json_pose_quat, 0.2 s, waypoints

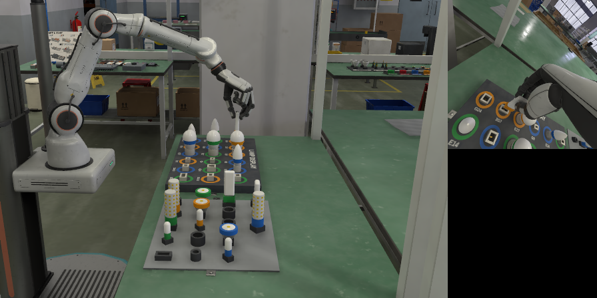R 681 266 170, -1 -1 -100, 100 1 -1, 9, tips 21 51 177, 34 81 178, 9 83 178, -14 61 79, -31 59 72. Base. Camera 678 -1632 662, -3 95 -32, 100 3 1
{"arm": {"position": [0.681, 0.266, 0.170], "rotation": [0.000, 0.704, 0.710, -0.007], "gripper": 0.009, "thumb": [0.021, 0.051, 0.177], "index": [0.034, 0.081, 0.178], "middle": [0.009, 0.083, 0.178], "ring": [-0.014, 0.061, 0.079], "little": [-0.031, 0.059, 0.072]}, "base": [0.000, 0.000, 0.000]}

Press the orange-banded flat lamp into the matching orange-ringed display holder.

{"arm": {"position": [0.681, 0.266, 0.153], "rotation": [0.002, 0.703, 0.711, -0.002], "gripper": 0.000, "thumb": [0.024, 0.073, 0.169], "index": [0.032, 0.069, 0.174], "middle": [0.008, 0.073, 0.173], "little": [-0.030, 0.059, 0.072]}}
